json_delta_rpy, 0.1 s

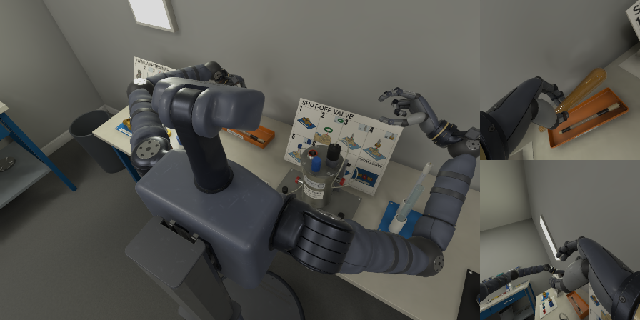R 521 -231 499, -36 93 -7, 74 33 59, 44, tips 15 17 125, 24 76 125, 6 76 126, -10 40 66, -22 39 59. L 676 386 254, 4 -2 -100, -99 12 -4, 18, tips 15 -29 124, 24 -62 125, 7 -62 125, -10 -42 56, -22 -42 51. Base. Camera -184 -274 1034, 51 43 -75, 53 -84 -12

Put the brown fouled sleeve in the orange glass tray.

{"right": {"position": {"x": -0.4, "y": -10.7, "z": -6.5}, "rotation": {"roll": -4.9, "pitch": 3.8, "yaw": -0.4}, "grip": 0.47}, "left": {"position": {"x": 7.8, "y": -0.4, "z": -26.6}, "rotation": {"roll": 4.5, "pitch": -0.9, "yaw": 0.4}, "grip": 0.03, "thumb": {"thumb_x": 0.9, "thumb_y": -0.8, "thumb_z": -0.5}}}
